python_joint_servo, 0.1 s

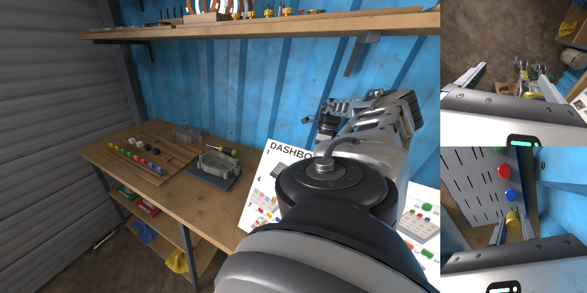R joints 70 110 -104 43 -59 74 -72, 40 -779 108, 0 1 -100, -1 -100 -1, 29. L joints -9 127 29 112 130 -90 35, 340 300 354, 0 0 -100, 0 -100 0, 110. Torso joints 462. Base. Head -58 32. Camera 87 -76 507, 45 -72 -53, -85 -53 0
right.servo_j([1.214, 1.914, -1.821, 0.746, -1.036, 1.284, -1.252])
right.gripper.move(0.029)
left.servo_j([-0.149, 2.219, 0.506, 1.962, 2.276, -1.575, 0.612])
left.gripper.move(0.110)
torso.move(0.462)
base.move(0.000, 0.000, 0.000)
head.move(-1.013, 0.559)

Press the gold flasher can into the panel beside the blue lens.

right.servo_j([1.254, 1.891, -1.902, 0.707, -1.001, 1.261, -1.281])
right.gripper.move(0.000)
head.move(-1.011, 0.559)
